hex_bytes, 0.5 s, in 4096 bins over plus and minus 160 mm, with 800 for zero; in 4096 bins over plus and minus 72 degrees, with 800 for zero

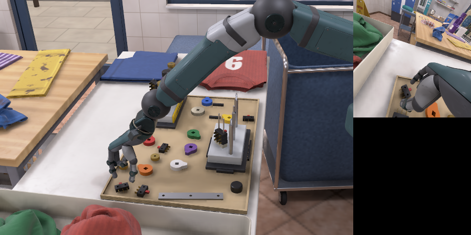R -187 750 950, -2 94 -33, -83 17 54, 29, tips 15 16 124, 15 77 125, 7 44 74. Base. Camera 805, -3 52 86, 100 5 0

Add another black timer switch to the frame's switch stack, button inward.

82382482072A4C2354B1F800800800800800800800800800800800800
